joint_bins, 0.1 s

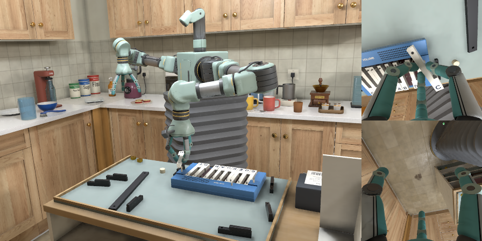R joints 102 56 -79 126 -118 128 117, 374 -252 277, 0 0 -100, 0 100 0, 142, tips 0 -82 147, 71 41 147, -71 41 147. L joints 82 96 -93 126 -123 95 -24, 290 463 107, 1 -3 -100, 90 -43 2, 15, tips 0 18 147, 12 -8 145, -12 -8 146. Torso joints 427. Base. Camera 618 1488 505, -30 -93 -23, -95 32 -4

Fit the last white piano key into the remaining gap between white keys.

128 128 128 128 128 128 128 255 128 128 128 128 128 128 128 128 128 128 142 120 134 127 120 109 1 128 128 128 128 128 128 128 128 128 128 128 128 128
